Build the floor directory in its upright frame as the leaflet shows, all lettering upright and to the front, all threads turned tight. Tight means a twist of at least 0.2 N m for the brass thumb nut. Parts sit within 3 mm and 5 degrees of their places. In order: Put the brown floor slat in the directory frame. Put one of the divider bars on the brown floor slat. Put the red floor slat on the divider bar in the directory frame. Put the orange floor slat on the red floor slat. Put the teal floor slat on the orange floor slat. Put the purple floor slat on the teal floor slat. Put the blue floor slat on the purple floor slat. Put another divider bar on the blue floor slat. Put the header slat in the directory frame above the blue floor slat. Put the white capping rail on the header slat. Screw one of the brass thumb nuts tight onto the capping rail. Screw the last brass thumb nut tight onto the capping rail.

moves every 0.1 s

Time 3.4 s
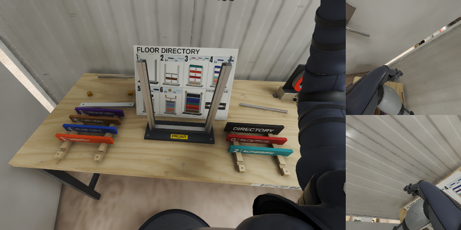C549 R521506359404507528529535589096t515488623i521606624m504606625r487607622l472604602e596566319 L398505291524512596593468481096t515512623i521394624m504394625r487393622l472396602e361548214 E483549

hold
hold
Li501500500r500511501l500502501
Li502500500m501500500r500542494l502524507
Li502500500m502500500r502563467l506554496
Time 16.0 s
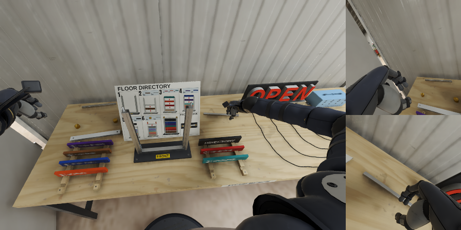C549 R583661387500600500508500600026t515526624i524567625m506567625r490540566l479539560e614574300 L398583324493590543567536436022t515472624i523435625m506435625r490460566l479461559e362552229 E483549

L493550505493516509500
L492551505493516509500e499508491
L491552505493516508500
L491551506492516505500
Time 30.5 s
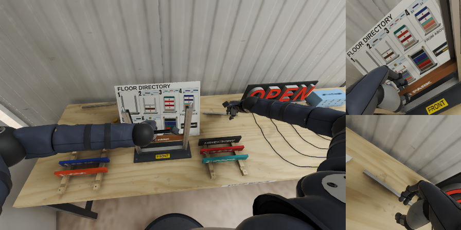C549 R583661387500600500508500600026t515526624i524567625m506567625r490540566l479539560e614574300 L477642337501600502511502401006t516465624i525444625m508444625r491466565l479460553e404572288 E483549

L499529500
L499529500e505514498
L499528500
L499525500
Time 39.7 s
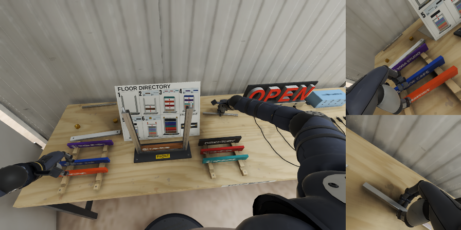C549 R575672401500600500508500600008t516534624i524557625m506557625r490540566l479539559e598585311 L388654308500600500509500400022t515472625i524435625m506434625r490460566l479461559e361559224 E483549

Rt502526490i498489496m499488494
Ri498489496r500500497l501501497
Rr500500497
Rm499487494r500500497l501501498
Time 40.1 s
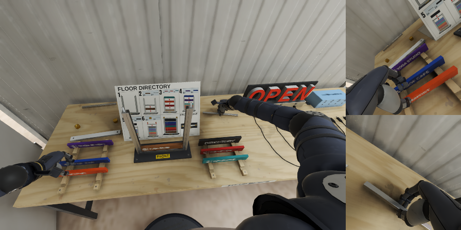C549 R575672401500600500508500600007t515536624i524557625m506557625r490540562l479540555e598585311 L388654308500600500509500400022t515472625i524435625m506434625r490460566l479461559e361559224 E483549

Rr500500497l500500498
hold
Rr500497501l500500498
Rr499498502
Rr500498502
Rr500498502
hold
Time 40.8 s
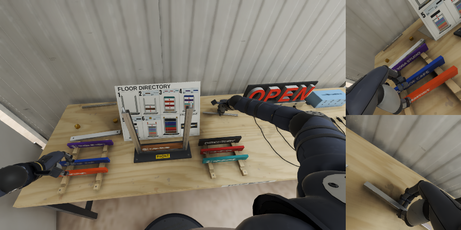C549 R575672402500600500508500600007t515536624i523557625m506557625r490536563l479540553e598585311 L388654308500600500509500400022t515472625i524435625m506434625r490460566l479461559e361559224 E483549

Rr500498502
hold
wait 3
R500492500
R499482500
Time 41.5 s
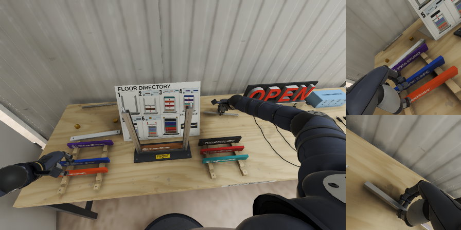C549 R575670401500600500508500600007t515536624i523557625m506557625r491535564l479540552e599585310 L388654308500600500509500400022t515472625i524435625m506434625r490460566l479461559e361559224 E483549

R495472503502500500500
R490466505504500499500
R484460508509499499500
R479456509514499499500
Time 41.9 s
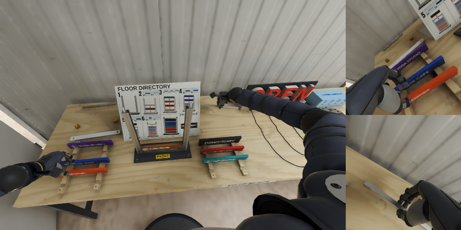C549 R571657404501600507508493599007t515536624i523557625m506557625r491535564l479540552e603580309 L388654308500600500509500400022t515472625i524435625m506434625r490460566l479461559e361559224 E483549

R478456508517499499500e510492495
R478459506519499499500
R478459505519498499500
R476456505518498500500
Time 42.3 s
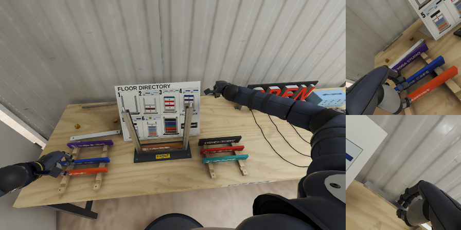C549 R560636408502593536505464593007t515536624i523557625m506557625r491535564l479540552e606578307 L388653308500600500509500400022t515472625i524435625m506434625r490460566l479461559e361559224 E483549

R476453505513498500500
R475451503508498501500
R474450500504497501500e499486507
R474451497501497501500e498482509
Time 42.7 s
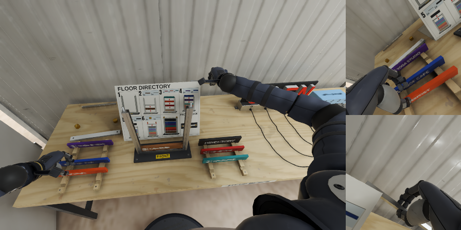C549 R549615409500589546503454589006t515536624i523557625m506557625r491535564l479540552e607575308 L388653308500600500509500400022t515472625i524435625m506434625r490460566l479461559e361559224 E483549

R474451492500497501500
R473452486499497502500
R473455480
R473458475498497501500
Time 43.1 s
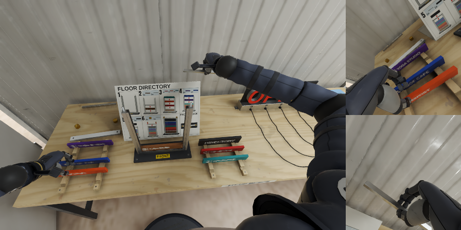C549 R538595403496589545501455589006t515536624i523557625m506557625r491535564l479540552e606569311 L388653308500600500509500400022t515472625i524435625m506434625r490460566l479461559e361559224 E483549

R471463469498497502500
R471468464498497502500
R469474461497497502500e494492507
R468479459497497502500e491492509
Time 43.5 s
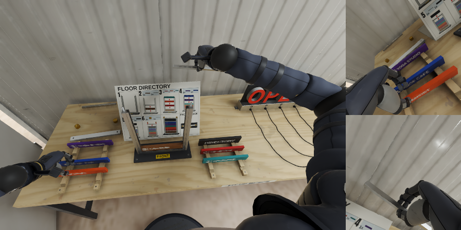C549 R525582387492590542498458591006t515536624i523557625m506557625r491535564l479540552e604566313 L388653308500600500509500400022t515472625i524435625m506434625r490460566l479461559e361559224 E483549

R467485457497497502500e487494511
R466489456496497502500
R465491457493497501500
R465494457489497500500
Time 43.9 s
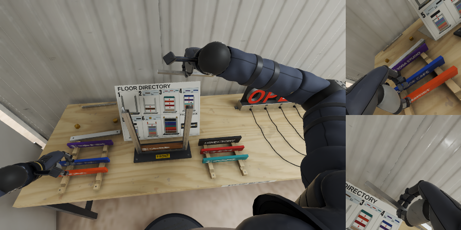C549 R511577369488593535495464593006t515536624i523557625m506557625r491535564l479540552e597564319 L388653308500600500509500400022t515472625i524435625m506434625r490460566l479461559e361559224 E483549

R464497458485498497500
R464498460482498495500
R464500460482498494500e453481521
R464502459483498493500e458471518
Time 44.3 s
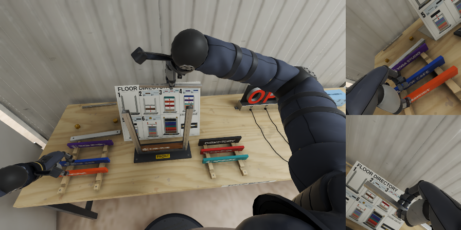C549 R496578350494599511490488599006t515536624i523557625m506557625r491535564l479540552e580561328 L388654308500600500509500400022t515472625i524435625m506434625r490460566l479461559e361560224 E483549

R468503462488499494500e462467513
R473505468492499496500e468472508 Le500499502
R483508479496500498500e482483504
R492511489498500499500e490492501
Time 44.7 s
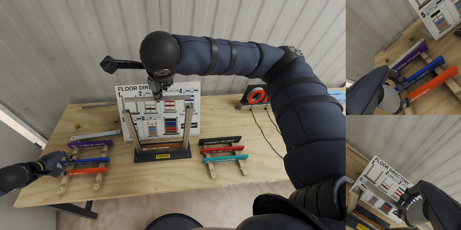C549 R487580339500600502489498599006t515536624i523557625m506557625r491535564l479540552e567549332 L388654308500600500509500400022t515472625i524435625m506434625r490460566l479461559e362559225 E483549

R498506497
R500502499
R500500500
hold
R500501500
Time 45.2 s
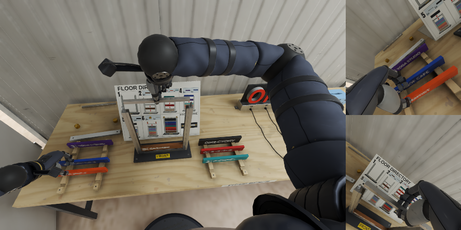C549 R486581338500600501489499599006t515536624i523557625m506557625r491535564l479540552e566548332 L388653308500600500509500400022t515472625i524435625m506434625r490460566l479461559e361558224 E483549

R500505500500499500500e503501500
R500511500500499501500e504498499
R500514499500499501500e505498499
R500514499500498501500e505501499
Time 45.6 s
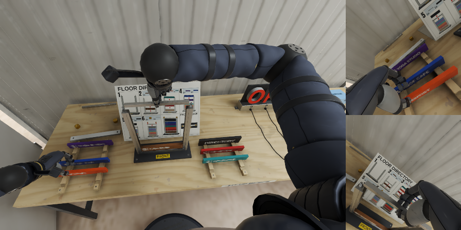C549 R486586338499600501488499599006t515536624i523557625m506557625r491535564l479540552e567548332 L388653308500600500509500400022t515472625i524435625m506434625r490460566l479461559e361559224 E483549

R500511500e502502499
R500509500
R500507500
R501507500
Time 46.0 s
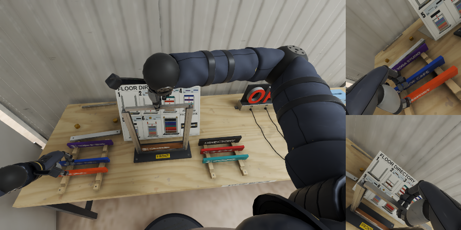C549 R486590338499600501486499599006t515536624i523557625m506557625r491535564l479540552e568549332 L388653308500600500509500400022t515472625i524435625m506434625r490460566l479461559e361558224 E483549

R501507500
R500507500
R500507500
R500506500
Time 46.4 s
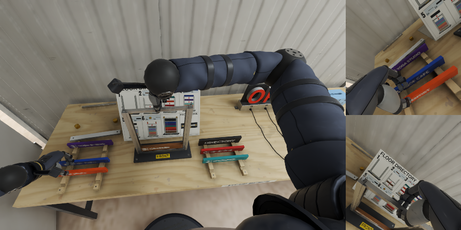C549 R486593338499600501486499599006t515536624i523557625m506557625r491535564l479540552e568551332 L388653308500600500509500400022t515472625i524435625m506434625r490460566l479461559e361558224 E483549

R500504500
hold
hold
hold
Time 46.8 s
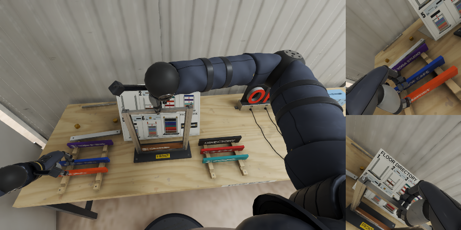C549 R486594338499600501487499599006t515536624i523557625m506557625r491535564l479540552e568552332 L388653308500600500509500400022t515472625i524435625m506434625r490460566l479461559e361558224 E483549

R500506500
R500512500
R500519500
R500522500
